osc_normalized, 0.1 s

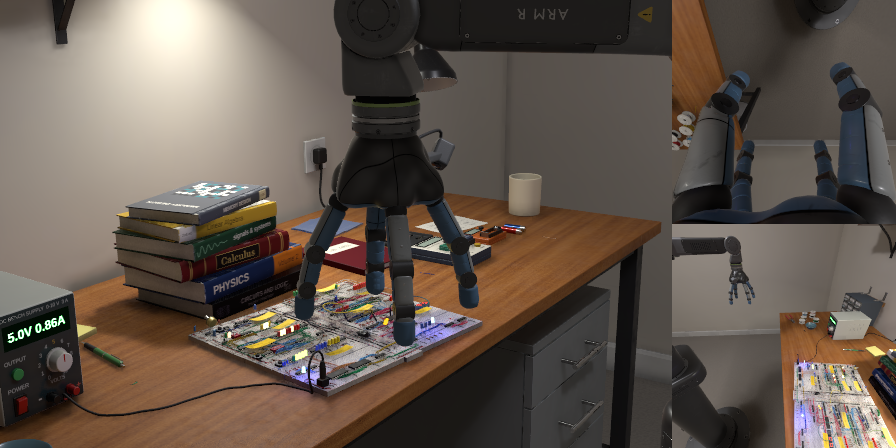R 481 53 289, 0 0 -100, 0 100 0, 123, tips 0 -63 155, 76 1 151, 0 76 151, -76 0 151. Camera 623 817 562, -12 -96 -26, -99 13 -2

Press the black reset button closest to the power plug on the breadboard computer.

[0.000, 0.000, 0.000, 0.000, 0.000, 0.000, 1.00, 0.000, 0.130, -0.067, -0.071, 0.003, -0.005, -0.003, -0.071, -0.005, 0.071, 0.003, -0.005]
